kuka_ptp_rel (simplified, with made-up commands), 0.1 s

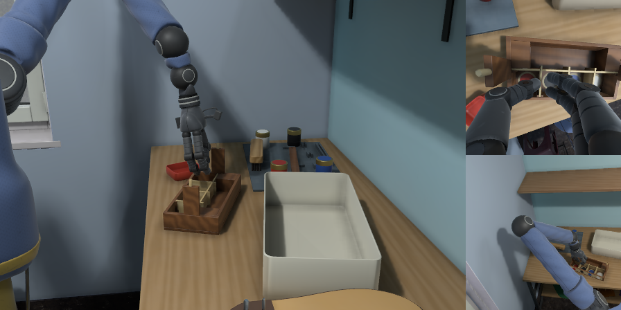R joints -33 143 -108 136 31 8 -50, -92 -721 95, -22 -6 -97, -64 76 10, 9, tips 0 -16 176, 15 15 178, -15 15 177. Torso joints 547. Base. Camera -1210 -4 616, 76 -56 -34, -60 -80 -1

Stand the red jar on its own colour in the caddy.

PTP_REL {A1 -1.48, A2 -1.71, A3 -3.66, A4 -2.88, A5 5.64, A6 2.92, A7 -0.19}
GRIP(11.8)
